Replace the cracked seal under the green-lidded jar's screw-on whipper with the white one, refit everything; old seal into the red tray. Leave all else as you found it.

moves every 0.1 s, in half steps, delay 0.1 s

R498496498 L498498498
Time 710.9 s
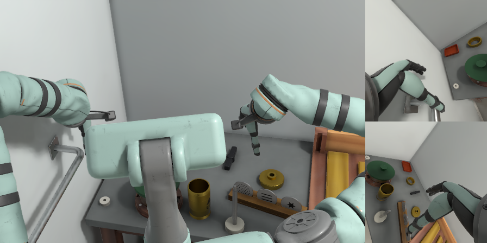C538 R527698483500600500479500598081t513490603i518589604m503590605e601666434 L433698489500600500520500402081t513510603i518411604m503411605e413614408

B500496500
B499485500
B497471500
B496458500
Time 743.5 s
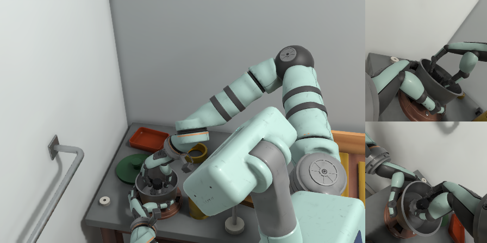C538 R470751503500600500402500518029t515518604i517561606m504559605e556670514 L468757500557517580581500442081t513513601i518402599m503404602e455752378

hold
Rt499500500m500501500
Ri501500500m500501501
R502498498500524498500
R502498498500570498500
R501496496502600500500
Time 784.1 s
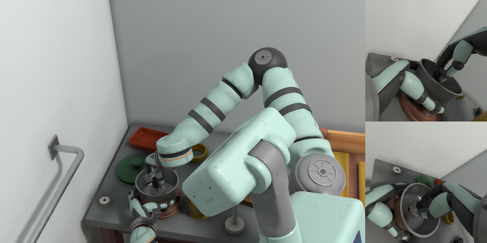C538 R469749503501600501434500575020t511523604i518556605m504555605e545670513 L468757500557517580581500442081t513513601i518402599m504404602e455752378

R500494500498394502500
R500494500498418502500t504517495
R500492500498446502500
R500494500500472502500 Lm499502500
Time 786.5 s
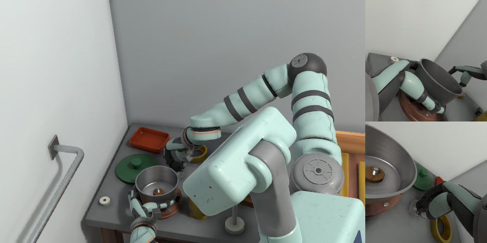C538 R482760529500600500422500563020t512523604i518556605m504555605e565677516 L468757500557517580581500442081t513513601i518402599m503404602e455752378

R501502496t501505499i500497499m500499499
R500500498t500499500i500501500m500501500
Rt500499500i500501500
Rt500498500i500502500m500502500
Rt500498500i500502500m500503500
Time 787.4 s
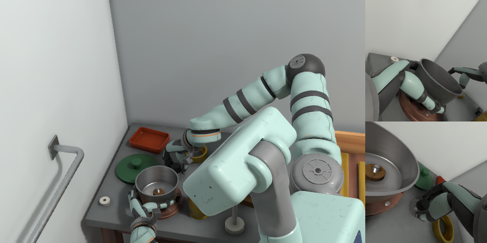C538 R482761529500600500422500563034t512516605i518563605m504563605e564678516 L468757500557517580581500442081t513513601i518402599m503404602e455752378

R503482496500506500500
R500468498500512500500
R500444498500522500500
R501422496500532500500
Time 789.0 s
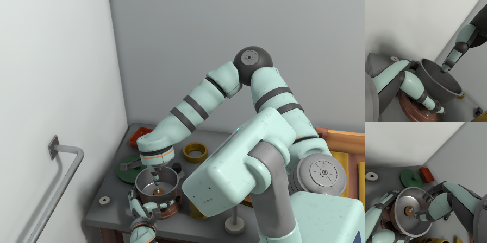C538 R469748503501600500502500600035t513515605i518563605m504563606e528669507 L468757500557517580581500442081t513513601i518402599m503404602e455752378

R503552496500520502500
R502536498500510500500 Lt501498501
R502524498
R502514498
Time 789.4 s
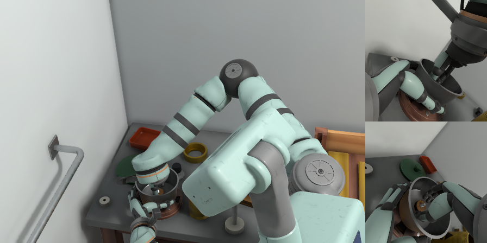C538 R469758503501600500512500599035t513515605i518563605m504563606e523675507 L468757500557517580581500442081t513514601i518402599m503404602e455752378

hold
hold
R500498498m500501500 L502500498t501495501i500503501m500503501
R500496498t500504500i500497500m500497500 L502502498t501486503i500509503m500506501
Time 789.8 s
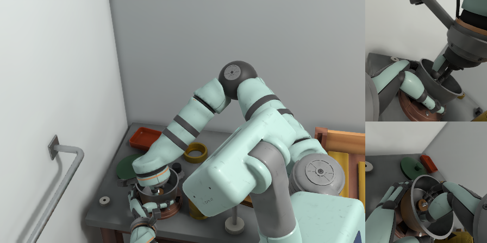C538 R469759503500600500512500599035t513515605i518563605m504563605e523675507 L468757500557517580581500442081t513513602i518402599m503404602e455752378

Rt500506500i500495500m500495500 Lt500475503i499516505m500510502
Rm500495500 Lt500471503i499519506m500512502
R502494498t500505500i500495500m500495500
Rt500505500i500495500m500495500 Lt500472503
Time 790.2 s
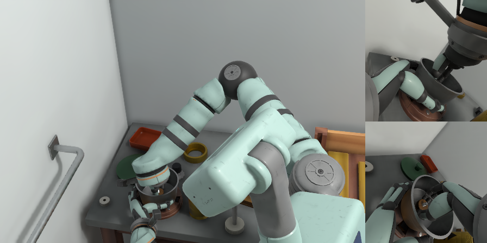C538 R469758503501600500512500599026t513520605i518559605m504558605e523675507 L468757500557517580581500442081t514511602i518403599m504405602e455752378

Rt500499500i501500500m500495500
Rt500506498i500496499m500498499
Rt501519494i499488496m500495497
Rt503529489i499481494m500491496
Rt503530488i499480493m500490496
Rm500489496
R500494498t504529488
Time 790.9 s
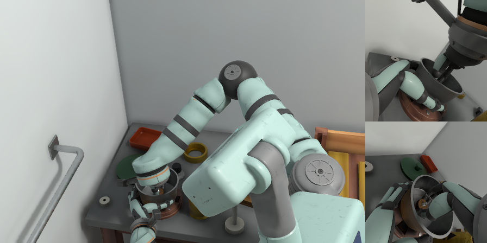C538 R469758503501600500512500599020t512523604i518557605m503555605e523675507 L468757500557517580581500442081t514511602i518403600m504405602e455752378

R500490498
R502486498i499480493
R502480498
R501478496
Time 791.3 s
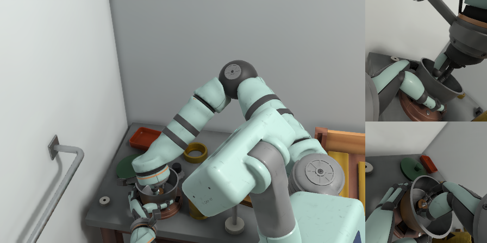C538 R469758503501600500512500599020t513523604i517557605m503555605e524674507 L468757500557517580581500442081t514511603i518403600m504405602e455752378

R501476496 Lt498472502m500512502
R502476498
R502476498
R500472498
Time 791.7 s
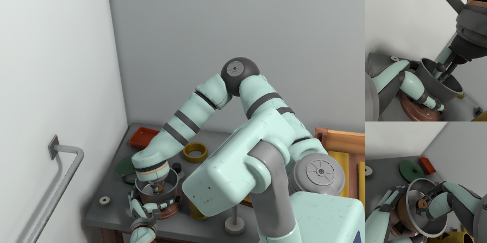C538 R469754503500600500512500599020t514523604i516557605m503555605e525672507 L468757500557517580581500442081t514510603i518403599m504405602e455752378

R500476498t500522492i501484495m501493497
R502484498t500508498i501494499m500498499
R502490498t500499500i500501500m500501500
hold
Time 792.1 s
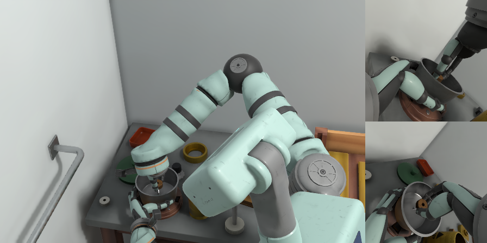C538 R470750503500600500512500599022t514522604i517558606m503555605e526670507 L468757500557517580581500442081t513510603i518403599m504405602e455752378

hold
hold
Rt499503500i501498500m501499500
Rt499509498i501493499m501497499
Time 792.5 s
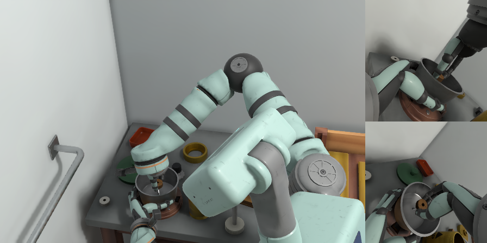C538 R469750503501600500512500599024t514521604i516559606m503556605e526670507 L468757500557517580581500442081t513510603i518403599m504405602e455752378

Rt500516496i501489497m501494498
Rt501518495i500489497m500493498
R502498500t502515496i500491497m500495498
Rt502513496i500492498
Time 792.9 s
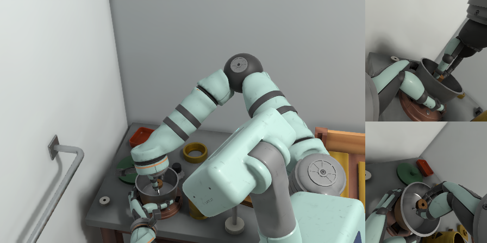C538 R469750503501600500512500599021t513522604i518557605m503555605e526670507 L468757500557517580581500442081t513510603i518403599m504405602e455752378

Rt502511497i500494498m501497498 Lt498473502m500513502
R500496498t501510498m501497499
Rt501511497
R500488498500498500500t501514496i499491498m500495499 Lt499486502i500509503m500507501
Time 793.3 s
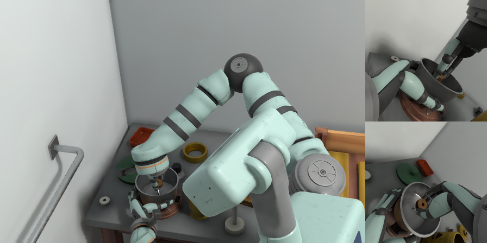C538 R469750503501600500512500599022t514522604i518558605m504556605e526670507 L468757500557517580581500442081t513510603i518403599m504405602e455752378

R502476500500492500500t501515496 Lt500499500i500500501m500500501
R501458510500484500500i499490498 Lt500501499i500499499m500499499
R499444526500474500500m500495498 Lt500502499i500499499m500499499
R494452550500468500500t502515496 L502496498t499502499i500499499m500498498
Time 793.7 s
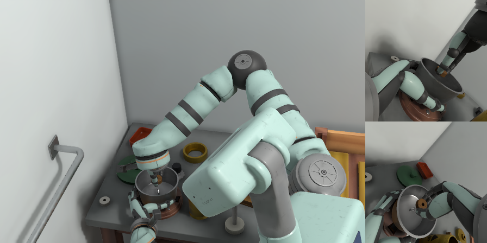C538 R469744505501600500503500600021t514523604i517558605m503555605e532666508 L468758500557517580581500442081t514512602i519400598m504403601e455752378

R490478577500468500500 L502490498t499502499i500498498m500498498
R488500595500468500500 L502488498t499508496i499493494m500492495
R487514601502468502500 Lt502511494i499492493m500493495
R487520603502466502500 Lt498509495i500496497m499497498
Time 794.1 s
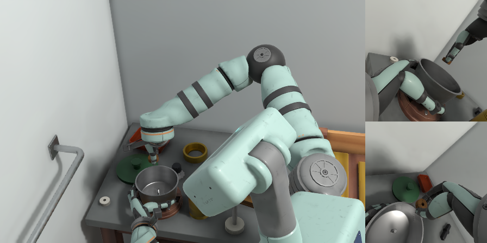C538 R467741523501600499478501598021t515523604i517558605m503555605e542669512 L469756500557517580581500442081t513518599i518396594m504397597e455752378

R487520603502466502500 Lt498505497i500501501
R489520603502468502500 Lt499502498i500504503
R487520603502468500500
R487518597502468502500
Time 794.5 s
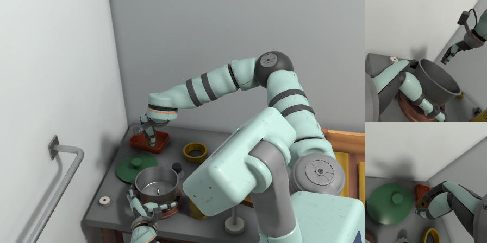C538 R464746546501600500455501589021t515523604i517558605m503555605e544676515 L469756500557517580581500442081t512525595i518396594m503396596e455752378

R488518589502468502500
R491520567502472502500
R495522538502480502500
R498518514500488502500
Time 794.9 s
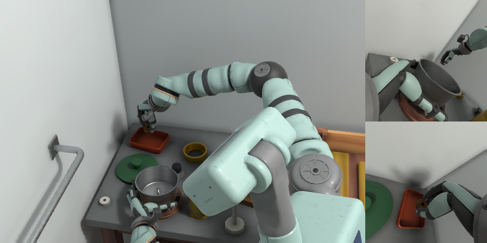C538 R461750563501600500437500578021t515523604i517558605m503555605e542683516 L469756500557517580581500442081t513525595i518397595m503396596e455752378

hold
R501500496
R501498496502500500500
hold
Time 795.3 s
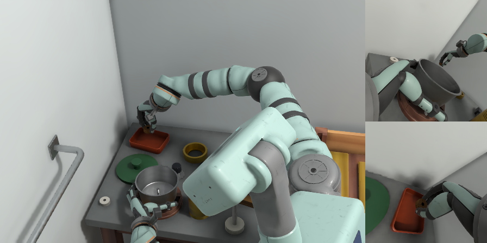C538 R461753565500600500433500574021t515523604i517558605m503555605e541685516 L469756500557517580581500442081t513525595i518397595m503396596e455752378

hold
hold
hold
R501494494t500515496 L499496496
hold
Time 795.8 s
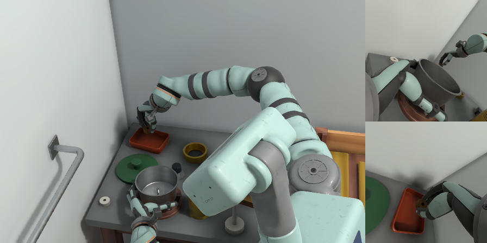C538 R461753565500600500433500574021t515523604i517558605m503555605e541685516 L468756500557517580581500442081t513525595i518397595m503396596e455752378

hold
hold
R503508494
R503522494
R503534496
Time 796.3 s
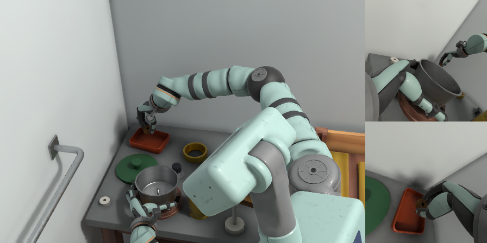C538 R461755564500600500433500574021t515523605i517558605m503555605e540686516 L468756500557517580581500442081t513525595i518397595m503396596e455752378

R503540496
R501532496
R503522496
R503510496
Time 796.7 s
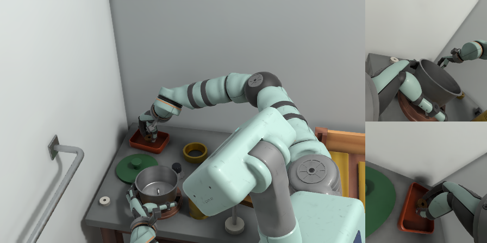C538 R461762564500600500433500574021t515523605i517558605m503555605e539690517 L468756500557517580581500442081t513525595i518397595m503396596e455752378

R501504496t500511497i500492498m500497499
R501502496t500504499i500497499m500499499
Rt500499500i500501500m500501500
R501498496t500499500i500501500m500501500
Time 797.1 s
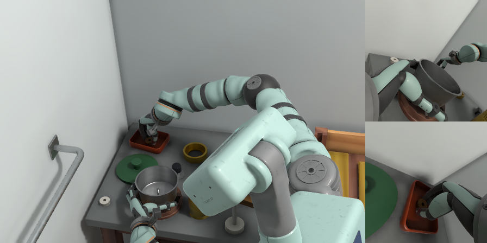C538 R461765564500600500433500574022t515522605i517558605m503556605e539691517 L468756500557517580581500442081t513525595i518397595m503396596e455752378

Rt500498500i500502500m500502500
Rt500498500i500502500m500503500
Rt500494500i500506500m500506500
Rt499493500i500506500m500506500
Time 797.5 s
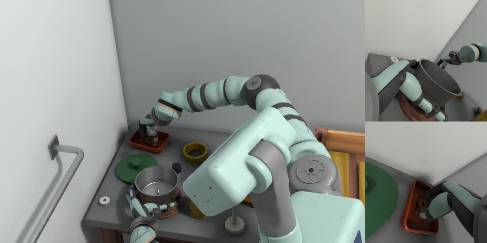C538 R461765564500600500433500574028t515519605i517562605m503560605e538691517 L468756500557517580581500442081t513525595i518397595m503396596e455752378

Rt498493500i500506500
R503494496t498495500
R503484496500502500500t498496500i500503500
R501468496500504500500t499499500i500499500
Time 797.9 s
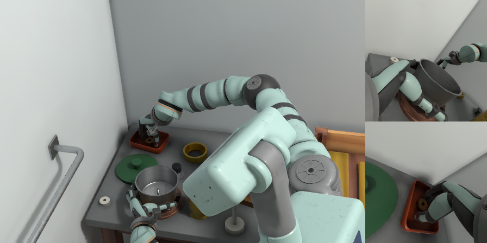C538 R461764564500600500434500575040t513513605i517567605m503564605e539691517 L468756500557517580581500442081t513525595i518397595m503396596e455752378

R501446496500506500500t500501500i500497500
R499434492500508500500t500502500
R491442473500510500500e495468493
R480460451500510500500e485468490
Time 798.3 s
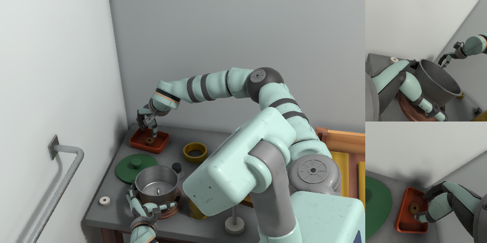C538 R460753562500600500438500579038t513514605i517565605m503564605e540684516 L468756500557517580581500442081t513525595i518397595m503396596e455752378

R469480429500510498500
R461496410500508498500
R456500404500508500500
R456502402500510500500
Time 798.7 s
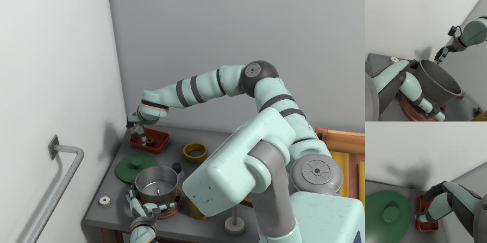C538 R452751545500600500444500583038t513514605i517565605m503564605e534679513 L468756500557517580581500442081t513525595i518397595m503396596e455752378

R456502402500510500500
R456502402500510500500
R456502402500510500500
R458502404498508500500
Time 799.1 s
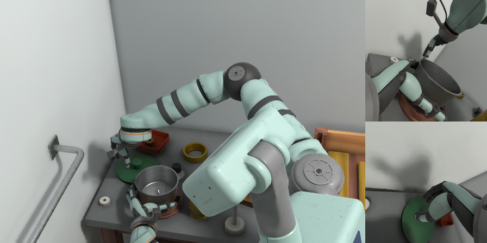C538 R442752524500600501451500587038t513514605i517565605m503564605e522677508 L468756500557517580581500442081t513525595i518397595m503396596e455752378

R460500408498508500500
R462500416500508500500
R472500438500506500500
R485498462500504500500
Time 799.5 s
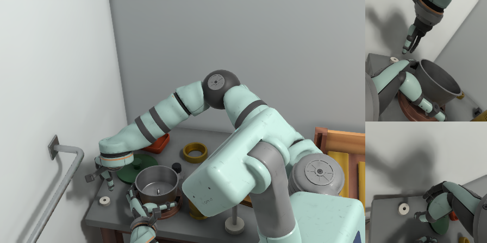C538 R434753507500600500456500590038t513514605i517565605m503564605e511677500 L468756500557517580581500442081t513525595i518397595m503396596e455752378

R494496481
hold
hold
hold
hold
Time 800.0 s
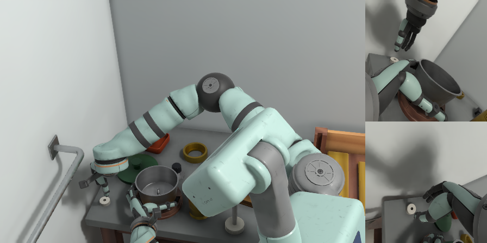C538 R433753504500600500456500590038t513514605i517565605m503564605e510677499 L468756500557517580581500442081t513525595i518397595m503396596e455752378

hold
R502498498
hold
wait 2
R500510498
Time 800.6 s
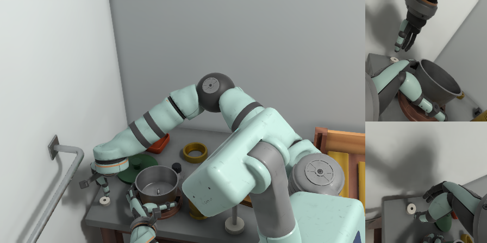C538 R433753504500600500456500590038t513514605i517565605m503564605e510677499 L468756500557517580581500442081t513525595i518397595m503396596e455752378

R500526498
R498540500
R498550498t500503500i500497500m500497500
R500540498t500505500i500495500m500495500
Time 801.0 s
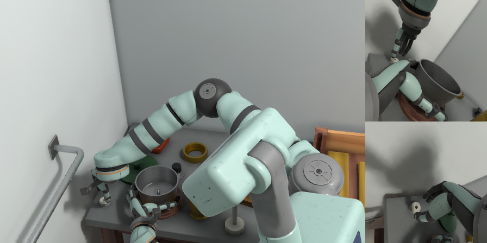C538 R432762505501600500456500590037t513514605i517564605m503563605e508683499 L468756500557517580581500442081t513525595i518397595m503396596e455752378

R502524498i500495500
Rt500505500i500495500m500495500
R503500496t500504500i500495500m500495500
Rt500504500i500494500m500495500
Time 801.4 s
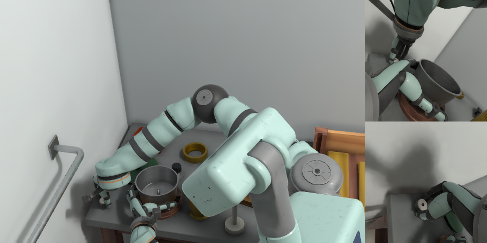C538 R433766505500600500456500590026t513519605i517559606m503558605e507685499 L468756500557517580581500442081t513525595i518397595m503396596e455752378

R500498498t500499500i500499500m500495500
Rt500499500m500495500
Rt500505499i500495499m501500500
Rt501513497i500491498m501499499
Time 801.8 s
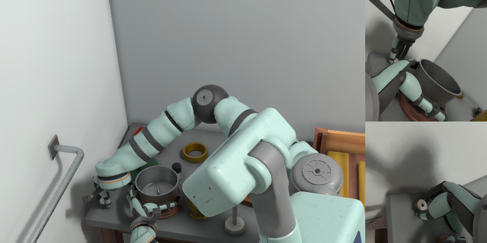C538 R432766505500600500456500590024t513519605i517557606m503553606e507685499 L468756500557517580581500442081t513525595i518397595m503396596e455752378

Rt501520495i500488497m500497498
R503496496500502500500t502520494i500487496m500495497
R501486496500504500500
R502472498500508500500t502518495i499486496
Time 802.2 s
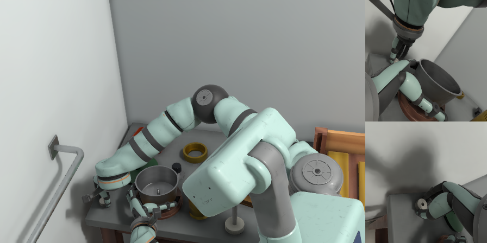C538 R433766505500600500457500590020t513522604i518557606m503553605e507685499 L468756500557517580581500442081t513525595i518397595m503396596e455752378

R508448499500514500500t501512497i499490497m500497499
R519428496500518500500
R539420495500520500500t502513496i499489497
R559422496500522498500t502515496i499488497m500496499
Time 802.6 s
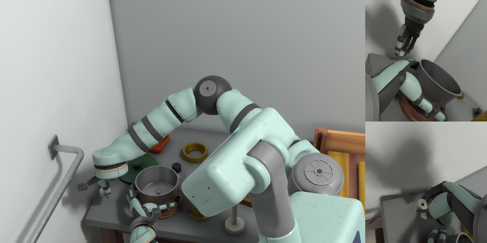C538 R435754504500600500467500595021t513521604i518557606m503553604e508678499 L468756500557517580581500442081t513525595i518397595m503396596e455752378

R575432498500524498500t502517495i499487496
R585444497500524498500t502518495i499486496m501495499
R589450496500524498500
R589458496500522498500
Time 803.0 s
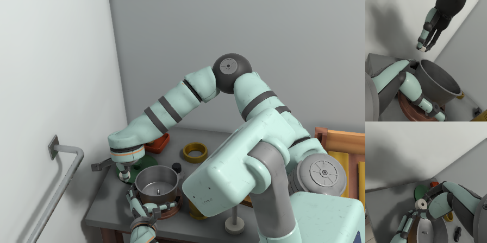C538 R452740504500600500484500599021t513522604i517556606m503553605e519666501 L468756500557517580581500442081t513525595i518397595m503396596e455752378

R579482494500522498500
R567510497500524498500
R547540498500524498500
R527560497500522498500t501516496i500488497m500497499
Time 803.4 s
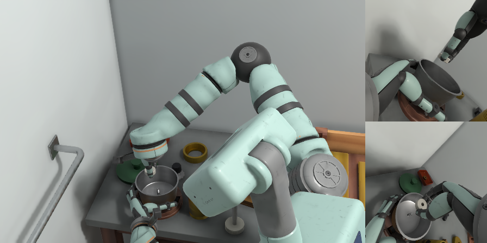C538 R468741504500600500503500600021t513521604i517556606m504553605e529663505 L468756500557517580581500442081t513525595i518397595m503396596e455752378

R510554497500516498500t501513497i500490497 L500496498
R504534497500510500500
R503514496
hold
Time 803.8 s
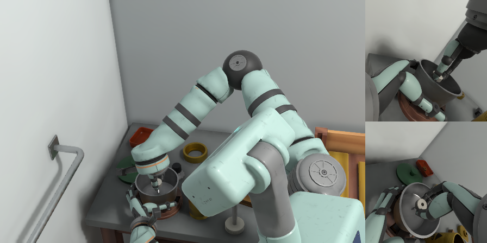C538 R470750503500600500512500599021t513521605i518556606m503553605e526667505 L468756500557517580581500442081t513525595i518397595m503396596e455752378

hold
hold
R502504498t501514496
R502512498t501515496i500489497m500497498
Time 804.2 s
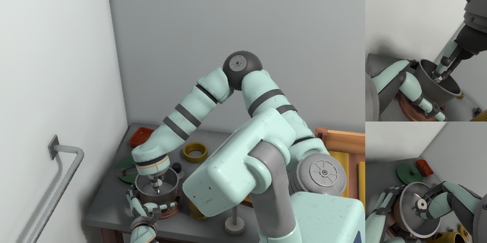C538 R470750503500600500512500599021t513521605i518556606m503553605e525667505 L468756500557517580581500442081t513525595i518397595m503396596e455752378

R502512498
R502510498
R503508496
R501508496
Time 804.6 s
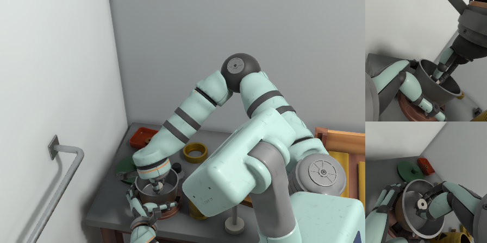C538 R470754504500600500512500599021t513521604i519556606m503553604e524669506 L468756500557517580581500442081t513525595i518397595m503396596e455752378

R500504498t502516496i499488497
Rt502518495i499487496m500496499
Rt503520494i499486496m500495499
Rt503521493i498485495m500495498
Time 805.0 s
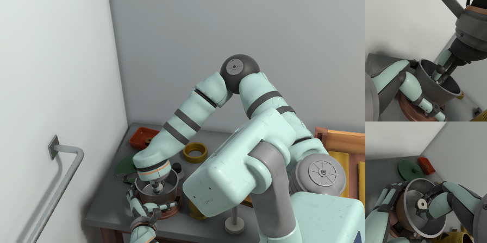C538 R470754503500600500512500599020t513521604i519556606m503553605e524670506 L468756500557517580581500442081t513525595i518397595m503396596e455752378

Rt502516496i499489497m500496499
Rt501505499i500496499m500499499
R502496498t500499500i501500500m500501500
Rt500499500i500501500m500502500
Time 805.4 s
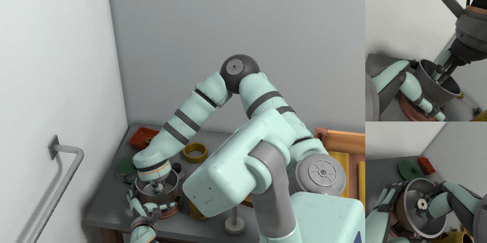C538 R470754503500600500512500599023t513520605i519557606m503553605e524670506 L468756500557517580581500442081t513525595i518397595m503396596e455752378

R500496498t499499500i500502500m500502500
Rt500498500i500502500m500503500
Rt500496500i500504500m500504500
R500490498
R499482496t500499500m500504500
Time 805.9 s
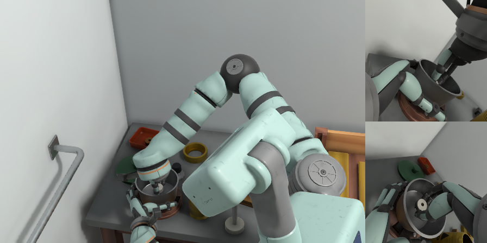C538 R470754504500600500512500599031t513516605i519561606m503558605e524669506 L468756500557517580581500442081t513525595i518397595m503396596e455752378

R497478496
R497478496t500501500m501503501
Ri499500500
R500494498
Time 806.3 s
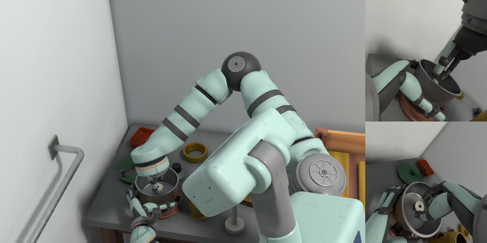C538 R469750503500600500512500599032t513516605i519562606m503561605e525668505 L468756500557517580581500442081t513525595i518397595m503396596e455752378

R500496498t500504500i499495500m500497500
Rt500506500i500493500m500494500
Ri500493500
Rt499505500i500494500m500494500
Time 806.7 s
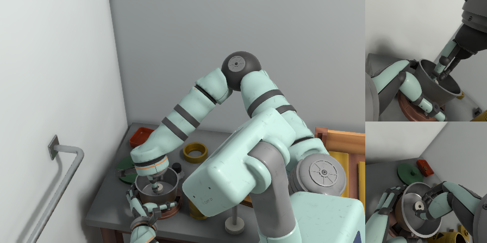C538 R469750503500600500512500599024t513521605i518557606m504557606e525667505 L468756500557517580581500442081t513525595i518397595m503396596e455752378

Rt499505500m500495500
hold
Rt500505499i500496499m500498499
Rt500502500i500499500
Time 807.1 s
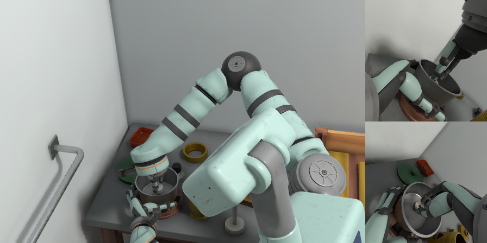C538 R469750503500600500512500599012t512526604i518551606m504552605e525667505 L468756500557517580581500442081t513525595i518397595m503396596e455752378

hold
R500502498i500501500
R500508498
R502512498
